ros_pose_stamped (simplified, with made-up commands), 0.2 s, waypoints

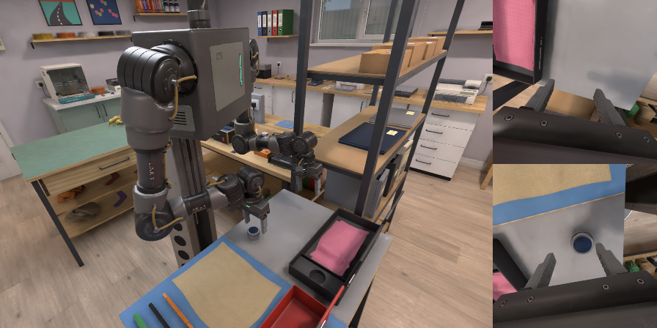R 224 -67 74, 4 5 -100, -93 37 -2, 72. L 379 155 115, 16 -5 -99, -92 36 -16, 70. Base. Camera 463 -688 706, -34 80 -49, 93 37 -4
right_pose: {position: {x: 0.2242, y: -0.0667, z: 0.0738}, orientation: {x: -0.562, y: 0.826, z: 0.010, w: 0.032}}
right_gripper: {position: 0.0718}
left_pose: {position: {x: 0.3792, y: 0.1546, z: 0.1151}, orientation: {x: -0.562, y: 0.823, z: -0.064, w: 0.051}}
left_gripper: {position: 0.0703}
base: {forward: 0.0000, left: 0.0000, turn_left: 0.000}

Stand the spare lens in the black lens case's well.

right_pose: {position: {x: 0.2102, y: -0.0599, z: 0.0710}, orientation: {x: -0.562, y: 0.826, z: 0.013, w: 0.032}}
left_pose: {position: {x: 0.3798, y: 0.1547, z: 0.1155}, orientation: {x: -0.561, y: 0.823, z: -0.064, w: 0.052}}
